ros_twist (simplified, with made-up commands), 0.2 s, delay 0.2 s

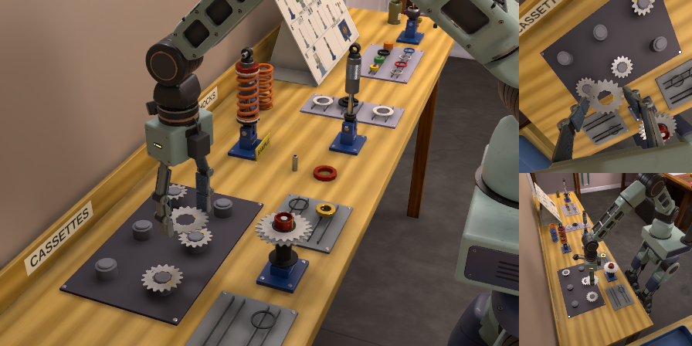R 551 102 132, 1 0 -100, -29 -96 0, 78. Base. Camera 68 949 806, 32 -79 -53, -93 -38 0

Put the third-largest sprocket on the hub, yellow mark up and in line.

twist: {linear: {x: -0.187, y: -0.080, z: 0.040}, angular: {x: 0.04, y: 0.01, z: -1.23}}
gripper: {position: 0.073}
cmd_vel: {linear: {x: 0.000, y: 0.000}, angular: {z: 0.00}}
